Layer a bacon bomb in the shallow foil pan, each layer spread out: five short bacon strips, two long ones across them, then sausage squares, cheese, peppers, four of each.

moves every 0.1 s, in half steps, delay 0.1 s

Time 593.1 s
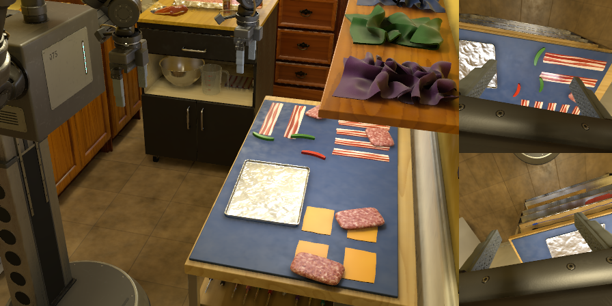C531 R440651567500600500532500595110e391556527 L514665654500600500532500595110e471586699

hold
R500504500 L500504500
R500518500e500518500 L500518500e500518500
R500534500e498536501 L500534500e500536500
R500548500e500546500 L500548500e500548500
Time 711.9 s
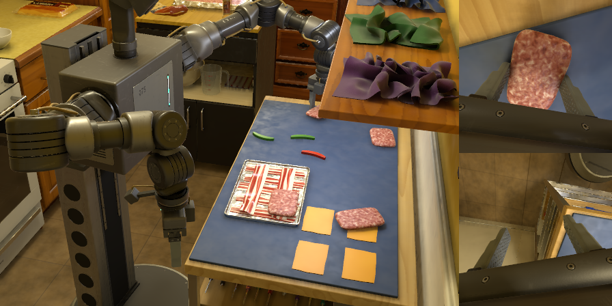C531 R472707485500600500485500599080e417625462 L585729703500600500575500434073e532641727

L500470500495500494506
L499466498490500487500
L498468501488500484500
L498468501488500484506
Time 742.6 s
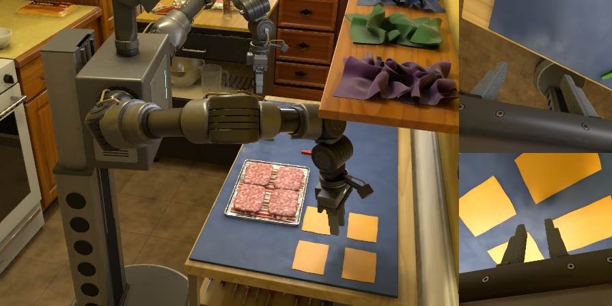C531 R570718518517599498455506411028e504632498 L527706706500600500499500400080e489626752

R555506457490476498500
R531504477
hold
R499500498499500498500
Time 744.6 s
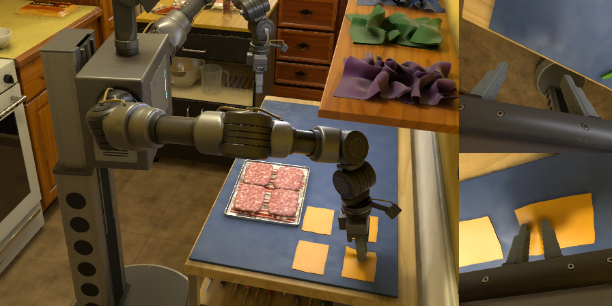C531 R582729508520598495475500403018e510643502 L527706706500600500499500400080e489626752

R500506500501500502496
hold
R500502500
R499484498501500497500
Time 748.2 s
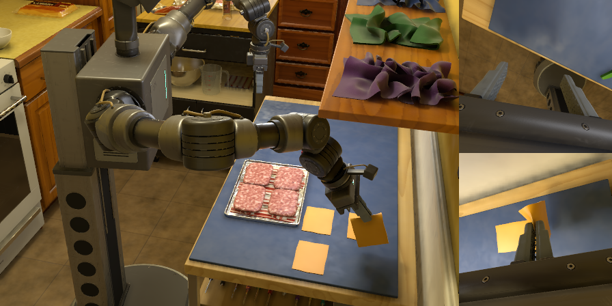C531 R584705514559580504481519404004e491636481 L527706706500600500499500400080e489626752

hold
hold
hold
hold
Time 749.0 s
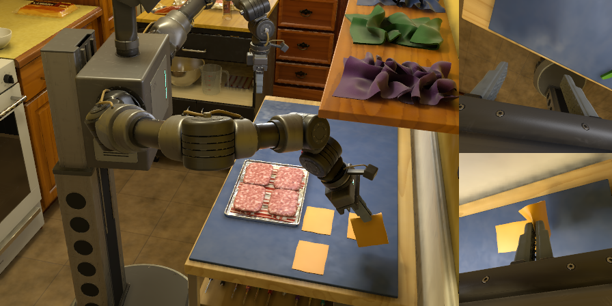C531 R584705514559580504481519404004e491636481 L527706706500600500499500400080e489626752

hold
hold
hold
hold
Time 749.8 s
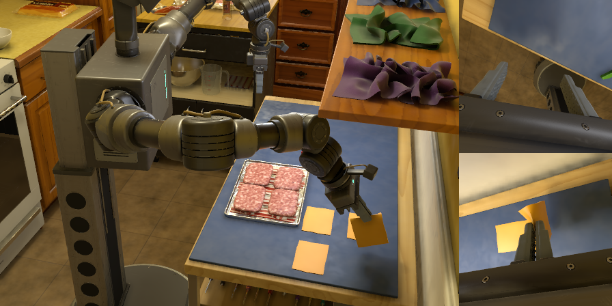C531 R583705515559581504481519404004e491636481 L527706706500600500499500400080e489626752

R454492533498498510500
R437490545496500515500
R424490554495500518500
R415492560494498520500
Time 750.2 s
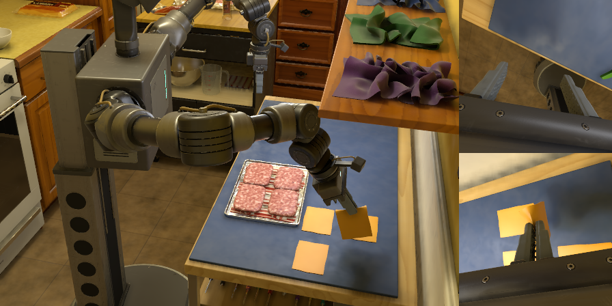C531 R574703521554584503480516403004e490632482 L527706705500600500499500400080e489626752

R412494561496498524500e508456532
R408496563494500525500
R409498560494500525500
R414498561495498522500
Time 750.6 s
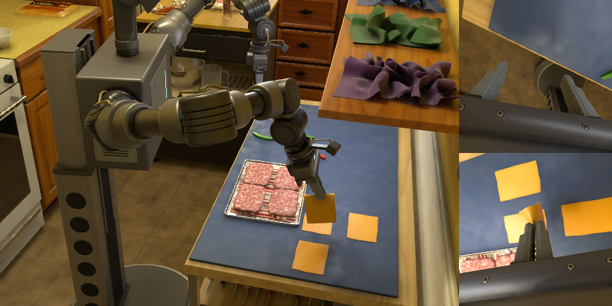C531 R556702533541591500479509403004e491624488 L527706706500600500499500400080e489626752

R421500557496498520500
R435504550497500517500
R451508545499500512500
R471514542500500509500e521490535
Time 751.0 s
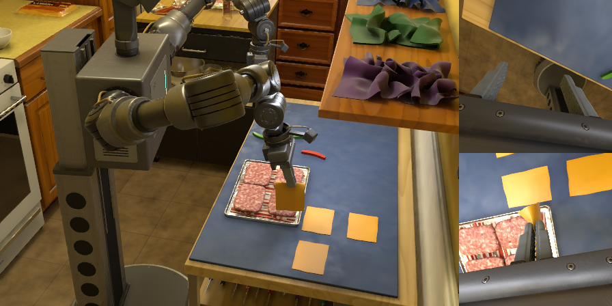C531 R540702545529596497479503402004e494618495 L527706706500600500499500400080e489626752

R488520541499500507500e525494539
R500528542499500507500
R508536545
R513546547500500504500 L500500500
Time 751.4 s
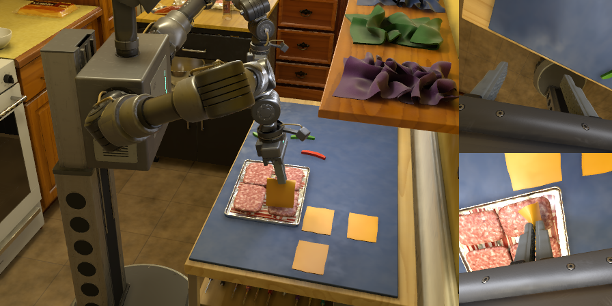C531 R536706554524597496479501402004e500618503 L527706706500600500499500400080e489626752

R515552546500500504500
R513554538500500504500
R509550529
R506540517
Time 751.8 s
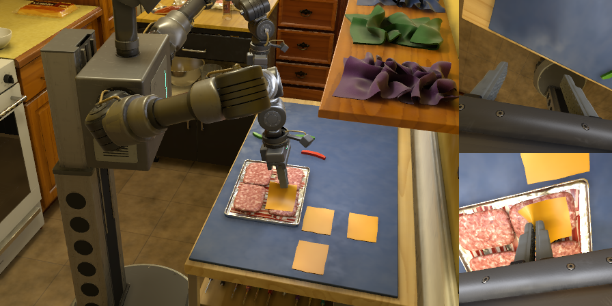C531 R539716563520598496479500402004e509624513 L527706706500600500499500400080e489626752

R504528509500500500522
R502514504
hold
hold
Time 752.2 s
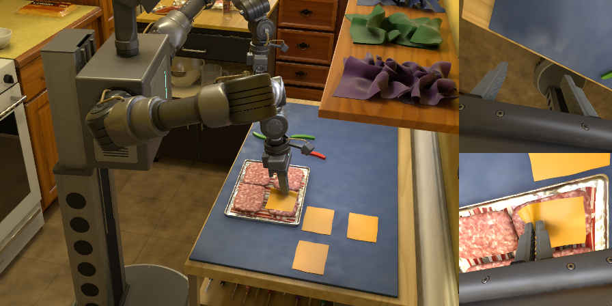C531 R540722566520598496478500402008e512629516 L527706706500600500499500400080e489626752

hold
hold
hold
hold
R504474498
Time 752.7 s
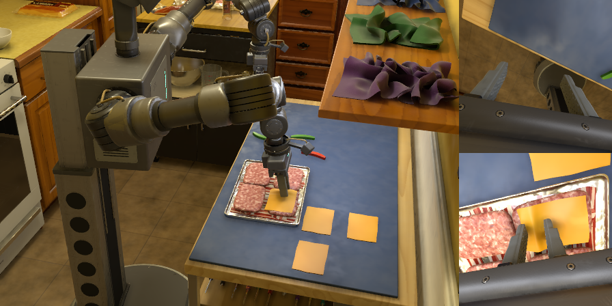C531 R540722566520598496479500402026e512629516 L527706706500600500499500400080e489626752

R510452493500500500503
R532458478501502506500e484474490
R556484465504502514500e495498489
R577508453506504522500
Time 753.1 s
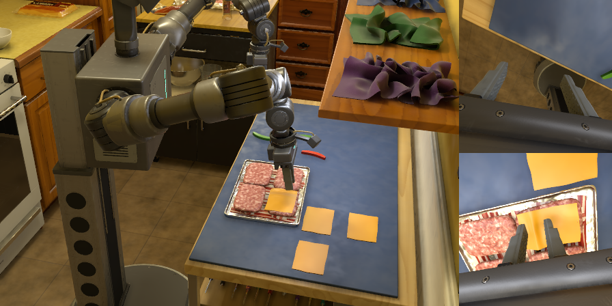C531 R545715563517599496478500402029e510624514 L527706706500600500499500400080e489626752

R584522447506504526500
R574522454505502520500
R554516468502502510500
R527508483
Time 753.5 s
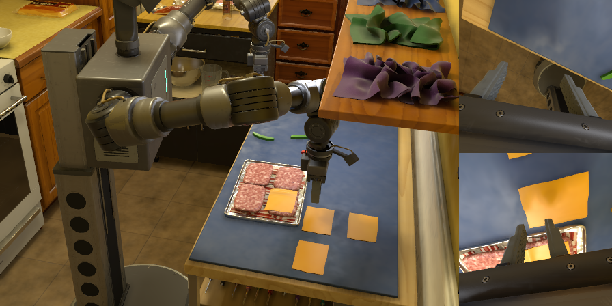C531 R561719553501600500476501403029e513630516 L528706706500600500499500400080e489626752

R508502494500500500500
hold
hold
R500520500
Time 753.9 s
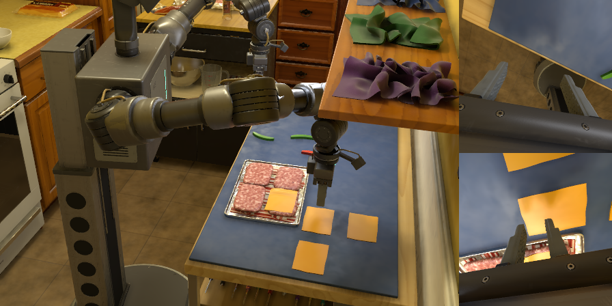C531 R563720552500600500476501403029e514631518 L527706706500600500499500400080e489626752

R500538500
R500548500498500501500
R502542499
R500530500
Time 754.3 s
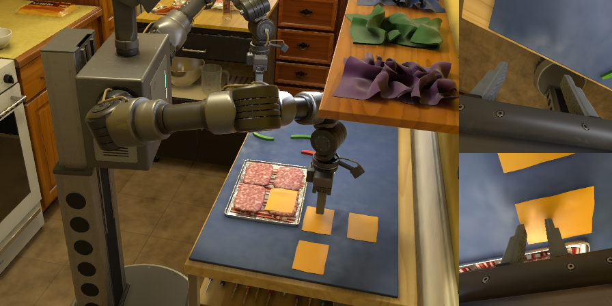C531 R563727552500600500476500403029e515635518 L527706706500600500499500400080e489626752

R500514500
R499508498500500500497
R499508498500500500496
R500508500500500500509
R500508500500500500490
hold
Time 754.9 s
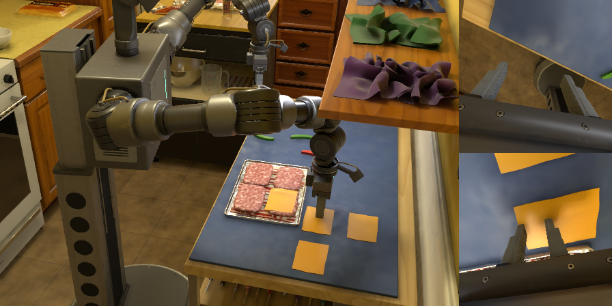C531 R563729552501600499476500403029e516638518 L527706706500600500499500400080e489626752

hold
hold
R499508498500500500490
R499508498500500500490
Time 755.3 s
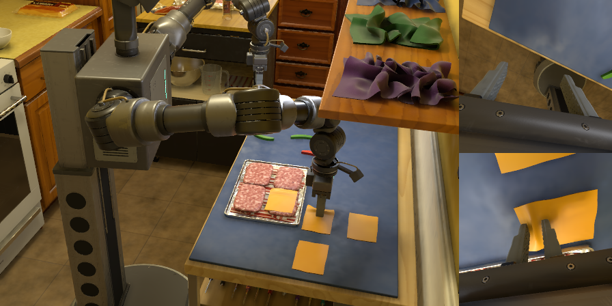C531 R563729552501600499476500403013e516638518 L527706706500600500499500400080e489626752

R499508498501500502496
hold
hold
hold
R498496496500500500500
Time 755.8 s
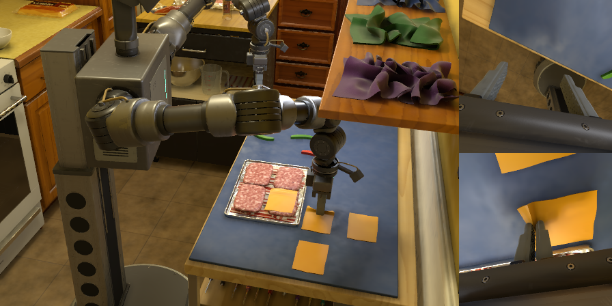C531 R563729552501600500476500403004e516638518 L527706706500600500499500400080e489626752

R499478494
R500452496499500494500
R499430503495500485500e478446491
R501420515494500478500e476440496
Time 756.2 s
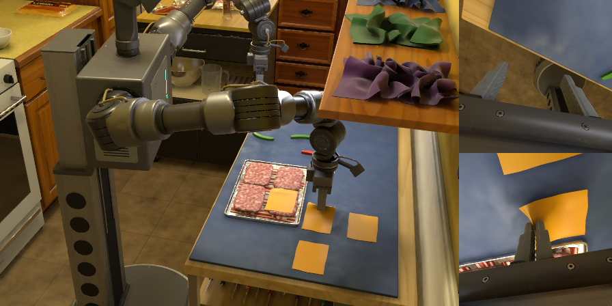C531 R563723551504600499476500403004e515635517 L528706705500600500499500400080e489626752

R504422527493500477500
R507434530495500480500
R507448525497500488500
R506466517
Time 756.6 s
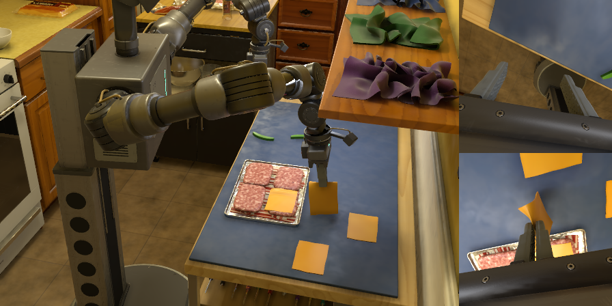C531 R564708557519598495476500403004e510623517 L527706706500600500499500400080e489626752

hold
hold
hold
hold
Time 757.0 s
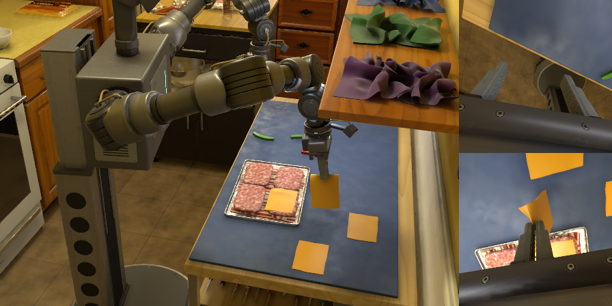C531 R564705558519598495476500403004e510621519 L527706706500600500499500400080e489626752

hold
hold
hold
hold
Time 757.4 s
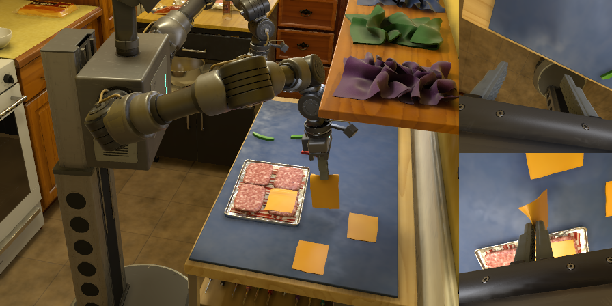C531 R564705558519598495476500403004e510621519 L527706706500600500499500400080e489626752

hold
hold
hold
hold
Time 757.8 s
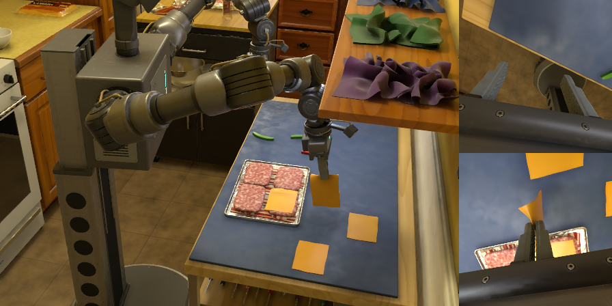C531 R564705558519598495476500403004e510621519 L527706706500600500499500400080e489626752

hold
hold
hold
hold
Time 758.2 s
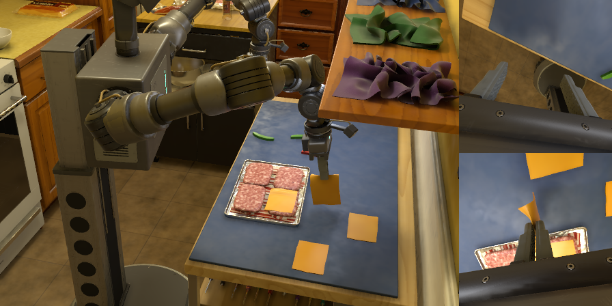C531 R564705558519598495476500403004e510621519 L527706706500600500499500400080e489626752

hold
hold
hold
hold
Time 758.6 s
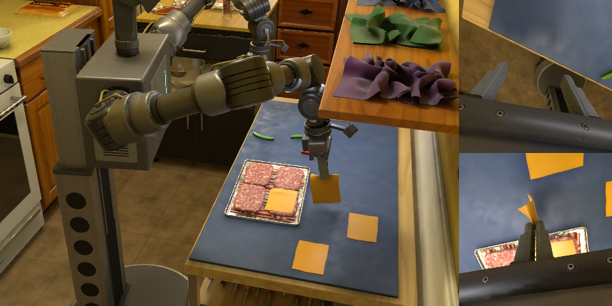C531 R564705558519598495476500403004e510621519 L527706706500600500499500400080e489626752

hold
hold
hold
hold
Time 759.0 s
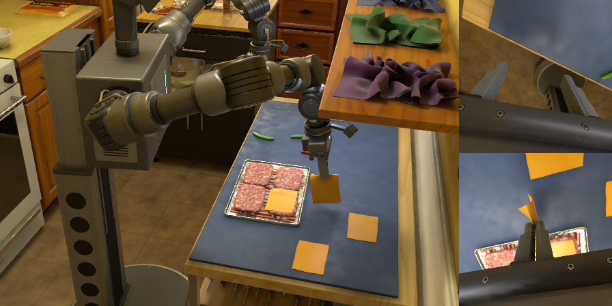C531 R564705558519598495476500403004e510621519 L527706706500600500499500400080e489626752

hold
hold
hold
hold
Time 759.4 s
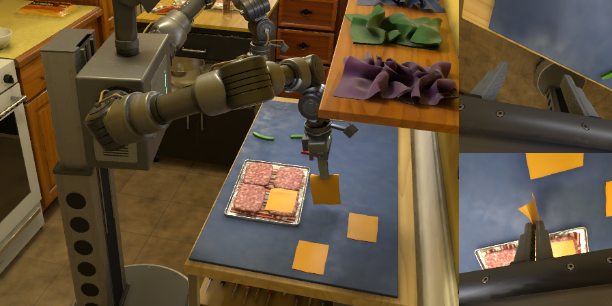C531 R564705558519598495476500403004e510621519 L527706706500600500499500400080e489626752

R494498505
R486496513501500502500
R473492524502500504500
R462490536502498508500
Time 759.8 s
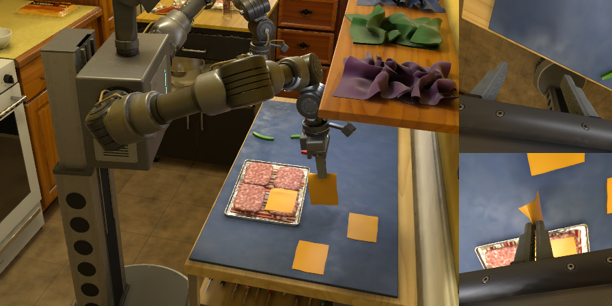C531 R563704560519598495476500403004e510621519 L527706706500600500499500400080e489626752

R446488550503498512500e497480521
R439488558504498514500e493468532
R437490558502498514500e494472534
R443496558501498513500e501486530
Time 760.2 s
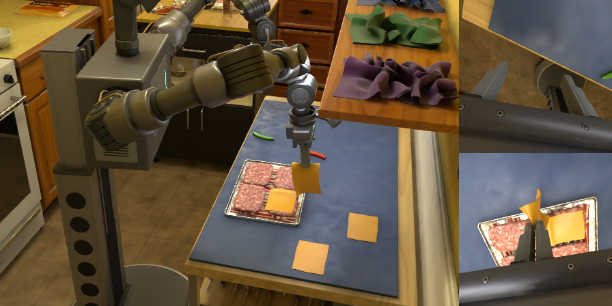C531 R551702570511599497477500403004e509616523 L527706706500600500499500400080e489626752

R459502548502498510500e506498526
R472508540503498507500e508502523
R487516537503500505500
R498520538502500504500
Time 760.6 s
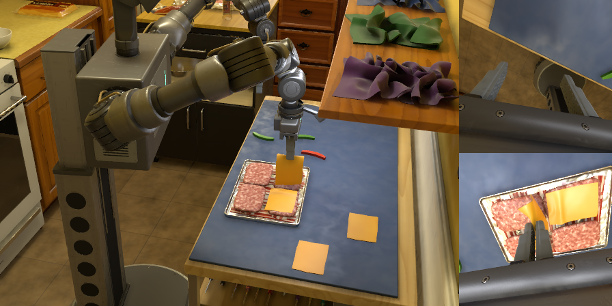C531 R543703580505600499478500402004e509615529 L527706706500600500499500400080e489626752

R506530541502500504500
R510538544502500504500
R512548545
R511552541501500502500
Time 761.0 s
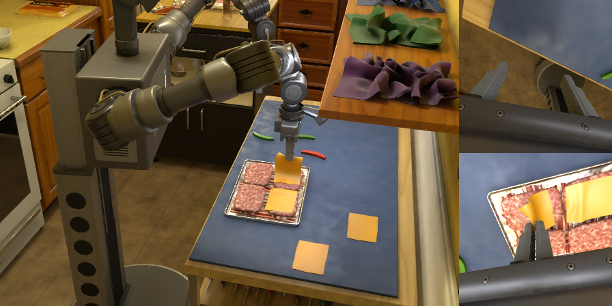C531 R544710589502600500478500402004e514619537 L527706706500600500499500400080e489626752

R508552536501500502500
R506548526
R503538516
R503526505500500500522
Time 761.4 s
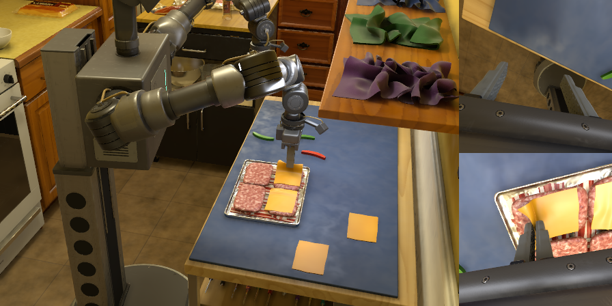C531 R546720596500600500478500402004e518627545 L527706706500600500499500400080e489626752

R501512502
hold
hold
R499500498
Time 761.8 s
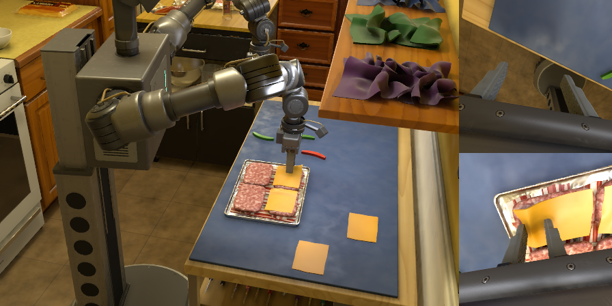C531 R546723596500600500478500402026e519630546 L527706706500600500499500400080e489626752

hold
hold
hold
R502476499500500500503
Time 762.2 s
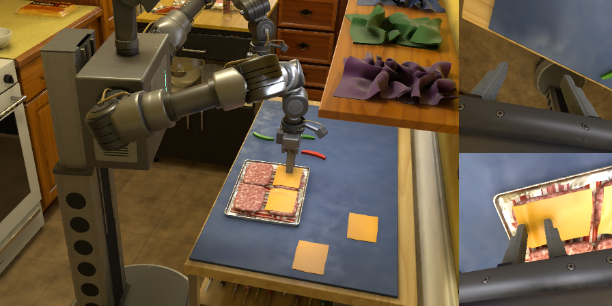C531 R546723596500600500478500402026e519630546 L527706706500600500499500400080e489626752

R506454493
R521452475499500498500
R538470454500500496500
R555488434499502494500
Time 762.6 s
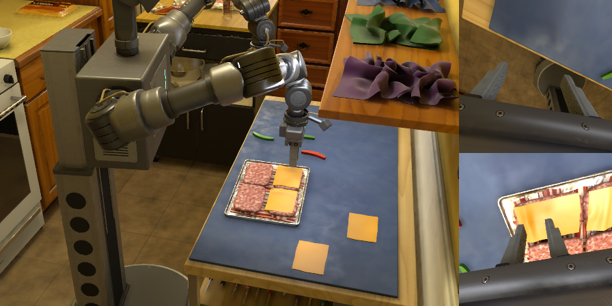C531 R549715593501600499478500402029e517626544 L527706706500600500499500400080e489626752

R565504423498502492500e496498469
R571510420498502490500
R569508421498502490500
R569508421498502490500
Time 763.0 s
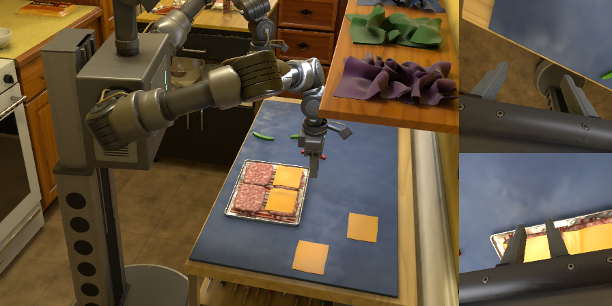C531 R563716577507600498477500403029e516625537 L527706706500600500499500400080e489626752

R569510421498500490500
R569510421497500488500
R567508422497502488500
R567508422498502490500e508532483
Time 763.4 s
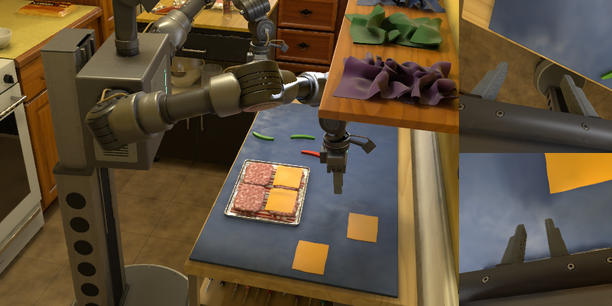C531 R578718561514599497476500403029e517629532 L527706706500600500499500400080e489626752

R564508426498502490500e510540484
R553506438e509538491
R540504454498500496500
R520502477
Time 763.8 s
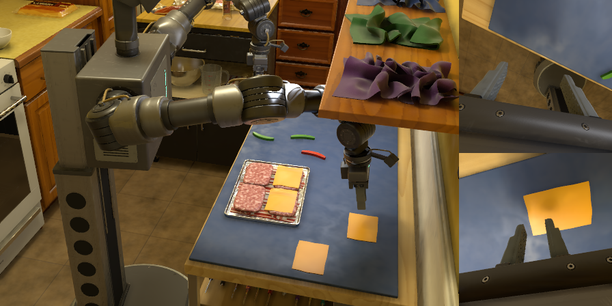C531 R590719546519598496475500403029e519636530 L527706706500600500499500400080e489626752

R506500493499500498500
hold
hold
R500520500
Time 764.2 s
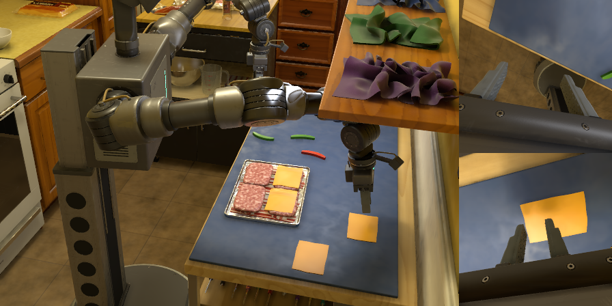C531 R591719545520598495476500403029e519638530 L527706706500600500499500400080e489626752

R502538499
R500546500
R502540499
R500528500
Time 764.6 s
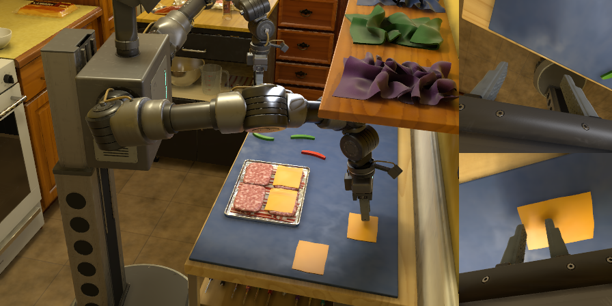C531 R592727545519598495475500403029e520641530 L527706706500600500499500400080e489626752

R500514500
R500506500500500500497
R500506500500500500496
R500506500500500500509
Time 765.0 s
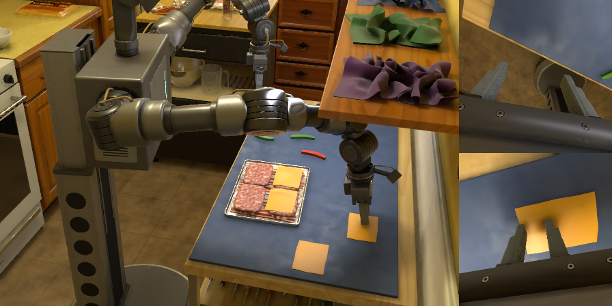C531 R592729544520598495475500403026e521644530 L527706706500600500499500400080e489626752

R500506500500500500490
R498506501500500500490
R500506500500500500490
R500506500501500502492
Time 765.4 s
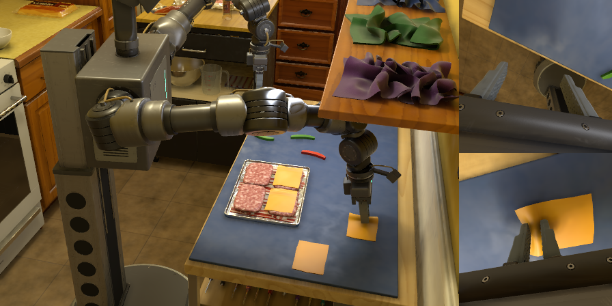C531 R592729545520598495475500403017e521644530 L527706706500600500499500400080e489626752

R500506500501500502491
R500506500500500500491
R500506500500500500493
hold
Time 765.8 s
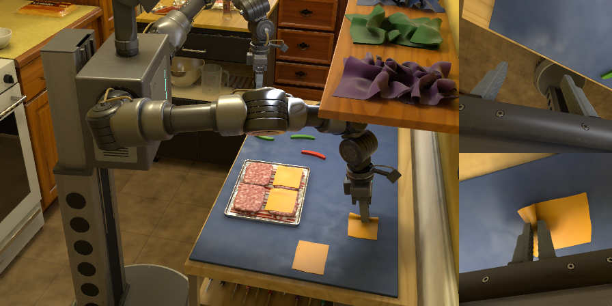C531 R592729545520598495475500403008e521644530 L527706706500600500499500400080e489626752

hold
hold
R500502500
R499482498501500497500
R498460496503498492500
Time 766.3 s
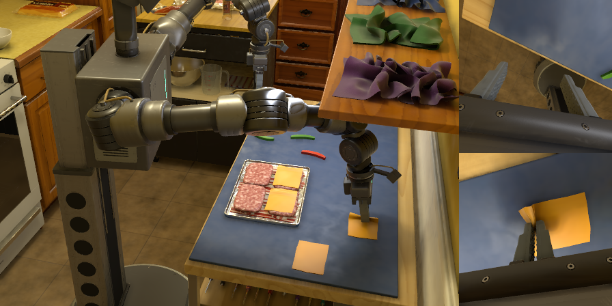C531 R592729544520598495475500403005e521644530 L527706706500600500499500400080e489626752

R498446496504498480500
R498446501504498471500
R502450508507498468500
R504454514509498467500
